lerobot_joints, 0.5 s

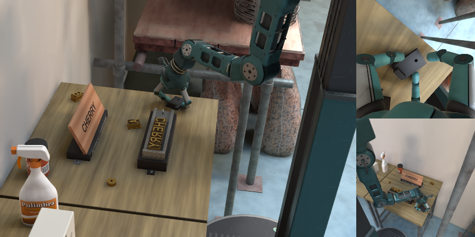R joints 40 -2 88 16 -56 121, 338 -243 759, -12 -30 -95, -98 -11 16, 53, tips 0 -35 142, 30 17 141, -30 17 141. Torso joints 749. Camera 227 1406 1791, 5 -83 -56, -99 -11 6
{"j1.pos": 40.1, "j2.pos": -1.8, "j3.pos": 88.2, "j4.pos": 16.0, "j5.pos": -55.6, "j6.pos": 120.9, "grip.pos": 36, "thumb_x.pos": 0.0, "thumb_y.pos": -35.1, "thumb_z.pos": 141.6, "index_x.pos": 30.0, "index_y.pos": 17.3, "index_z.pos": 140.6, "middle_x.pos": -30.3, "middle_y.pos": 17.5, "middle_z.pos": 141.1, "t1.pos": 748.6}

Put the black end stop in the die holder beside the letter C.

{"j1.pos": 40.1, "j2.pos": -1.6, "j3.pos": 87.3, "j4.pos": 16.1, "j5.pos": -54.9, "j6.pos": 120.6, "grip.pos": 16, "thumb_x.pos": 0.0, "thumb_y.pos": -24.4, "thumb_z.pos": 138.0, "index_x.pos": 15.5, "index_y.pos": 9.0, "index_z.pos": 135.4, "middle_x.pos": -14.8, "middle_y.pos": 8.8, "middle_z.pos": 135.3, "t1.pos": 748.5}
